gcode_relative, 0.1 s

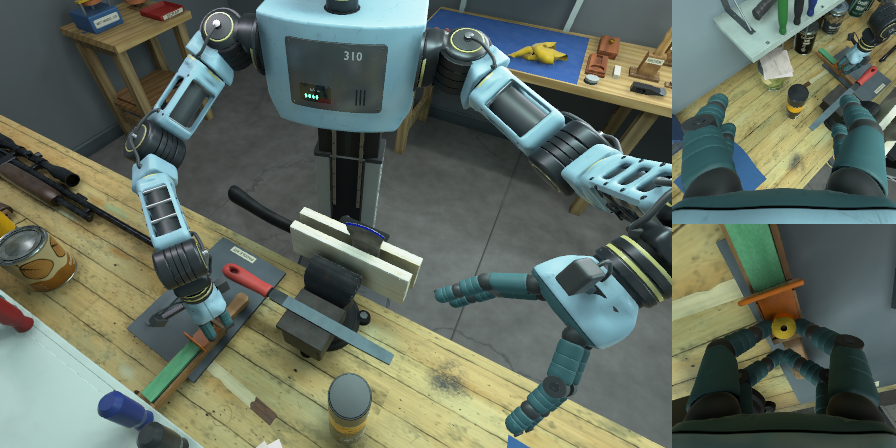R 526 -170 50, 1 -1 -100, -65 -76 0, 17, tips 17 -16 130, 19 17 130, -19 5 127, -19 -6 127. L 622 264 388, 36 -65 -67, -87 -49 0, 112, tips 19 66 131, 19 -66 131, -19 -66 131, -19 66 131. Base. Camera 782 142 753, -62 -13 -77, -20 98 0

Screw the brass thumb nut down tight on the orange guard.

T1 G91 G1 X-0.5 Y-0.4 Z1.5 A0.1 B-0.1 C1.6 S2.9
T1 M100 (thumb) -1.3 -7.0 2.5
T1 M100 (index) 1.5 11.6 5.5
T1 M100 (middle) 0.0 4.6 2.6
T1 M100 (ring) 0.0 -4.7 3.0
